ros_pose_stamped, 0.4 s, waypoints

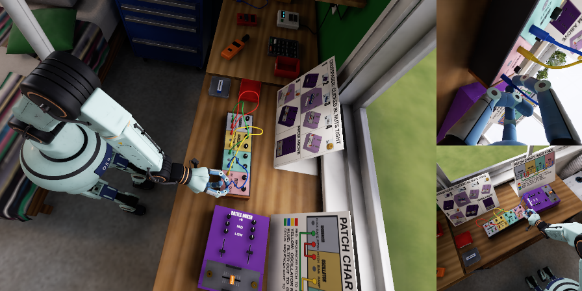R 593 -61 963, 87 5 -48, 48 3 88, 22, tips 0 29 103, 11 8 146, -12 9 147. Base. Camera 555 -274 1759, -1 43 -90, 98 17 6
pose: {position: {x: 0.5933, y: -0.0606, z: 0.9630}, orientation: {x: 0.592, y: 0.625, z: 0.368, w: 0.350}}
gripper: {position: 0.0217}
thumb: {thumb_x: 0.0000, thumb_y: 0.0286, thumb_z: 0.1028}
index: {index_x: 0.0106, index_y: 0.0083, index_z: 0.1458}
middle: {middle_x: -0.0118, middle_y: 0.0085, middle_z: 0.1465}
base: {forward: 0.0000, left: 0.0000, turn_left: 0.000}

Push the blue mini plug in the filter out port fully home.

pose: {position: {x: 0.5935, y: -0.0611, z: 0.9596}, orientation: {x: 0.594, y: 0.626, z: 0.366, w: 0.349}}
gripper: {position: 0.0284}
thumb: {thumb_x: 0.0000, thumb_y: 0.0280, thumb_z: 0.1013}
index: {index_x: 0.0155, index_y: 0.0098, index_z: 0.1466}
middle: {middle_x: -0.0163, middle_y: 0.0100, middle_z: 0.1465}
base: {forward: 0.0001, left: 0.0001, turn_left: 0.000}
